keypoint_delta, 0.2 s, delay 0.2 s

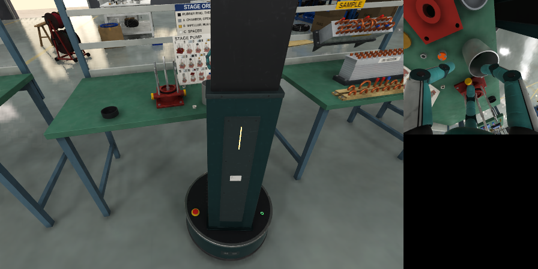R 66 378 1055, -23 95 -23, -59 -33 -74, 56, tips 0 -44 153, 27 16 153, -29 17 153. Base. Camera 1328, -2 62 79, 100 3 0

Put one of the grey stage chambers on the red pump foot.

R599546461493494491497513551t500516499i493496499m510495499 B500500500
